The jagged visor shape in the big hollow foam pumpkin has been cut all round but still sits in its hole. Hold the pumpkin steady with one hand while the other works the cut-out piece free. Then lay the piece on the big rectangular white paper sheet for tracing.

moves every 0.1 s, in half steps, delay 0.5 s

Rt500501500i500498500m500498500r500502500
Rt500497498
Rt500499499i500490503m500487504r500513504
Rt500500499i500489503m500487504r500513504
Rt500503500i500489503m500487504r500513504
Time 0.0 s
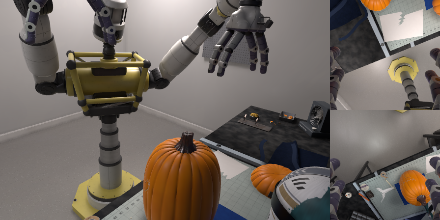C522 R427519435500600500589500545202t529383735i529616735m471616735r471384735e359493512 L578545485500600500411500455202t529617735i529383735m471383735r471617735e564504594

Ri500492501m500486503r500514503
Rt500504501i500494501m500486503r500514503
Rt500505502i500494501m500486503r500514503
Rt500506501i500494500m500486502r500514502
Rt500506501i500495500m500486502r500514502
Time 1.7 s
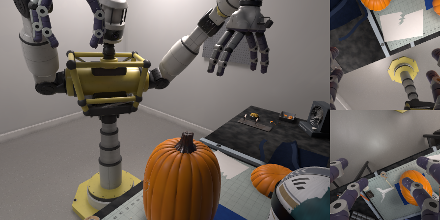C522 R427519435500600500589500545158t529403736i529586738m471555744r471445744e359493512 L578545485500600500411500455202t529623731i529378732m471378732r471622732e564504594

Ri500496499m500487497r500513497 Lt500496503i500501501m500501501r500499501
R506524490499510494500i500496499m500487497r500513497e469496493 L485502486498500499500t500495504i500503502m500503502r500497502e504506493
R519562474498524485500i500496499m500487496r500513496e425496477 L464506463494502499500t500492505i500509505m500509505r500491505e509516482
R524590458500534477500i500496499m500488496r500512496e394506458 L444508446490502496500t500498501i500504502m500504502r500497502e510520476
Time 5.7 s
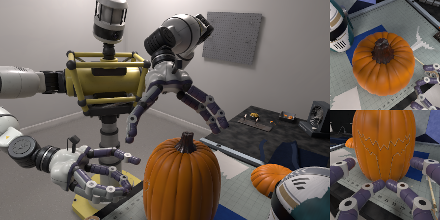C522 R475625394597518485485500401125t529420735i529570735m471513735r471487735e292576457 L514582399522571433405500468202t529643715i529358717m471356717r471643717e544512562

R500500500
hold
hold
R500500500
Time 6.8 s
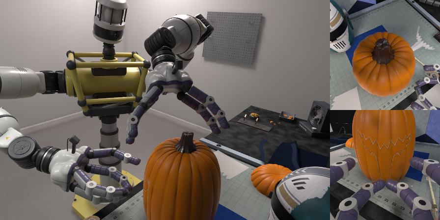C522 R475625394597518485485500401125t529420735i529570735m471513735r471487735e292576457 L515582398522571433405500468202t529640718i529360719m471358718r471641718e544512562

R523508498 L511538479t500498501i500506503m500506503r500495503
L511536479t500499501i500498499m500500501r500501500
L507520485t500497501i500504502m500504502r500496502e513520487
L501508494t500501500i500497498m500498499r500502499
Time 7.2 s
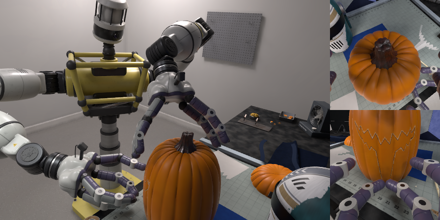C522 R482631394597518485485500401125t529420735i529570735m471513735r471487735e298583454 L517590393522571433405500468202t529630726i529371727m471369726r471630726e544518557

Lt500501500i500498499r500502499
hold
hold
R503502499
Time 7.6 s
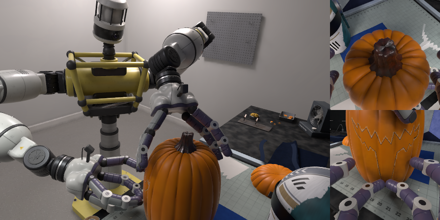C522 R485632394597517485485499401125t529420735i529570735m471513735r471487735e300584453 L519597389522571433405500469202t529629727i529373728m471372728r471627728e545523553

R507500500
R510500499
R508500498
R507500500
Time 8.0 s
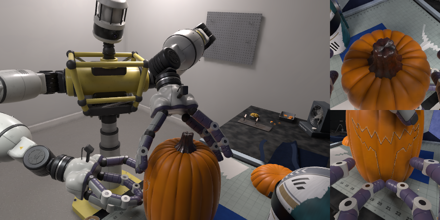C522 R485632394597517485484499401125t529420735i529570735m471513735r471487735e300585453 L519597388522571433405500469202t529630727i529371727m471371727r471629727e546523553

R500500500
Rr500499500
hold
hold
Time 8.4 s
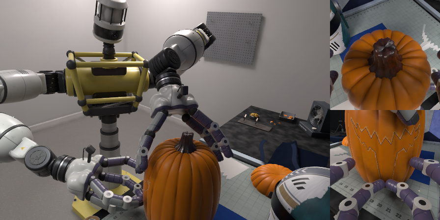C522 R486632393597517485485500401125t529420735i529570735m471513735r471487735e301585453 L519597389522571433405500469202t529630727i529371727m471371727r471629727e546523553

hold
hold
Rr500501500 Lt500497502
Lt500486508i500511507m500511507r500489507
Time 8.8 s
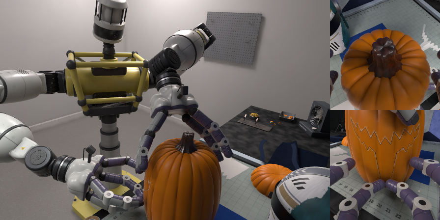C522 R486632393597517485485499401125t529420735i529570735m471513735r471487735e301585453 L519597388522571433405500469202t529630727i529371727m471371727r471629727e546523553

hold
Lt500490505i500512507m500511507r500489507
Lt500495501i500512503m500511503r500488503
Lt500496500i500512501m500512501r500500499
Lt500496500i500512500m500499500r500501499
Lt500495500i500511500r500504499
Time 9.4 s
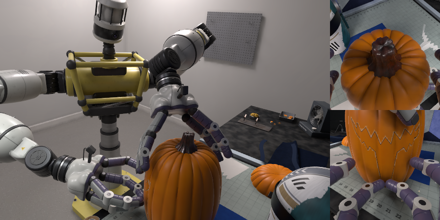C522 R487632393597517485485499401125t529420735i529570735m471513735r471487735e301585453 L519597388522571433405500469202t529621732i529375730m471375730r471625730e546523553

Lt500491500i500511500m500496500r500503499
Lt500491500i500511500m500498499
Lt500493500i500497500
Lt500500502i500507502m500509504r500491504
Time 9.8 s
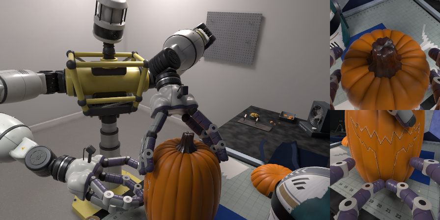C522 R487632393597517485485499401125t529420735i529570735m471513735r471487735e301585453 L519598389522571433405500469195t529613735i529392735m471384733r471621732e546523553

Lt500492504i500522504m500523508r500477508
Lt500484505i500538503m500536510r500464510
Rm500501500 Lt500480504i500536503m500534508r500464509
Li500534502
R502500501 Lm500530507
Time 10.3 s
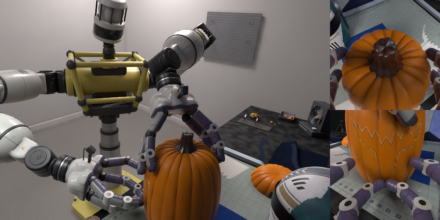C522 R487632393597517485484499401125t529420735i529570735m471513735r471487735e301585453 L519597388522571433405500469180t530604734i529399734m471380732r471624731e546523553

Rm500501501r500499500 Lm500528506
hold
hold
Rm500500501
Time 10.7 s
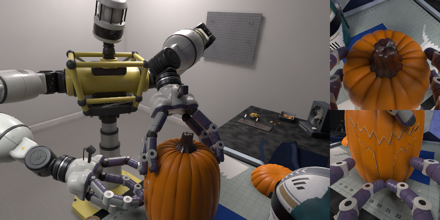C522 R486632393597517485484499401125t529420735i529570735m471512734r471487735e301585453 L519597389523570433405501469171t530602737i529405736m471388736r471618733e546523553

Rm500501500
Rr500501500 Lm500521504
R501500498501500498500m500504501
Rm500505501
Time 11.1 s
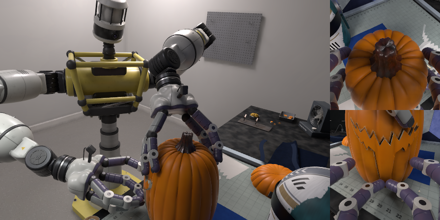C522 R487632394597517485484499401125t529420735i529570735m471513735r471487734e301585453 L519597389523570433405501469162t530598738i529410736m471393738r471613735e546523553

R500500500
Rm500501500 Lt500490501m500516503
Rm500498500 Li500521501
R503500502499502506500m500497500
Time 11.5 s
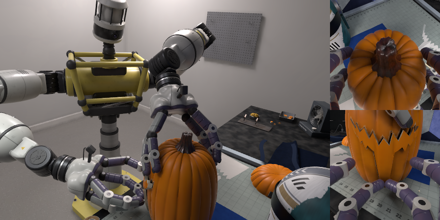C522 R486632394597517485484499401125t529420735i529570735m471512734r471486735e301585453 L519597389523570433405501469155t530595739i529414737m471398739r471609736e546523553

R506498509498506515500
R506496509499506516500
R502498504 Lr500480504
hold
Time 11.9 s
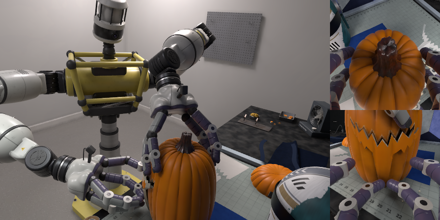C522 R487632394597517485484500401125t529420735i529570735m471516735r471487735e301585452 L519597389523570433405501469150t530593739i529417737m471401739r471607737e546523553

hold
R500498500499500502500 Lm500511502
hold
Rt500521500i500488500
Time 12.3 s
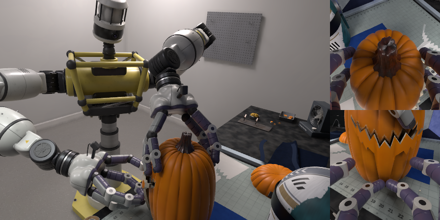C522 R487632395595524481481498402125t529420735i529570735m471513735r471487735e303577453 L519597389522570433405500469146t530591739i529419737m471403740r471605737e546523553

Ri500493502
Rt500519500i500490500
Rt500515501i500490500
Rt500513501i500489500 Lr500483504
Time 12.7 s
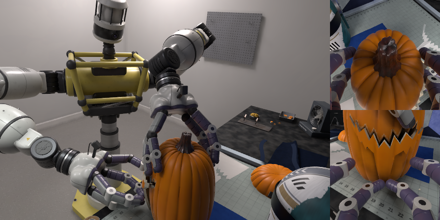C522 R487632395595525481481498402125t529420735i529570735m471513735r471487735e304576453 L519597389523570433405501469145t530591739i529421738m471405740r471603738e546523553

Rt500514500i500491500
Rt500514499i500491500 Lm500509502
Rt500514499i500491500
Rt500513499i500491500
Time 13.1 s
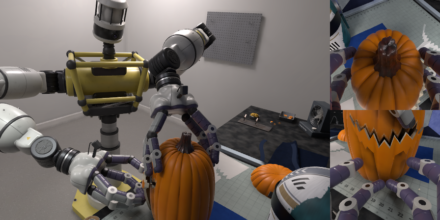C522 R487632395595525481481498402096t529440735i529562736m471513735r471487735e304576454 L519597389523570433405501469143t530590739i529421738m471405740r471603738e546523553

Rt500513500i500491500 Lr500484503
Rt500513499i500491499
Rt500513498i500491499 Lt500494501m500508501
Rt500510498i500491499 Li500516501r500485503
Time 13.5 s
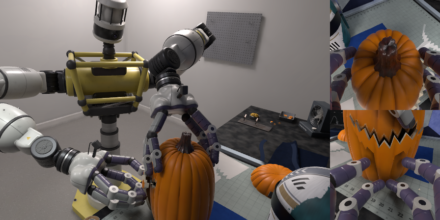C522 R487632395595525481481498402068t529457735i529550735m471513735r471487735e304575454 L519597389522570433405501469143t530590739i529422738m471406740r471602738e546523553

Rt500505498i500491499
Rt500499499
Rt500494498
Rt500491498
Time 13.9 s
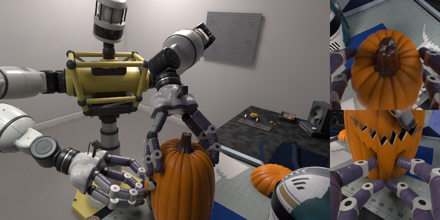C522 R487632395595525481481497402038t529475735i529538735m471513735r471487735e303576454 L519597388523570433405501469142t530589739i529422738m471405741r471601739e546523553

Rt500492499 Lr500486503
Rt501496501i500495499
R493498500
R485496502t500509501i500497499 Lm500507501
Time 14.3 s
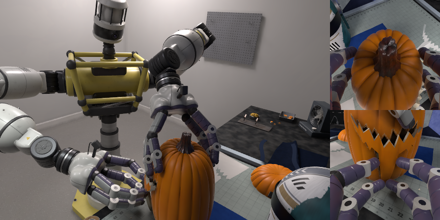C522 R487632395595525481481498402037t529474734i529537736m471513735r471487735e304576454 L519597389523570433405501469141t530589739i529422738m471406740r471601739e546523553

R471494505t499508502i500496499
R461496506t498508502i500495499
R451494507t498511500
R448494508t499513497 Li500516501
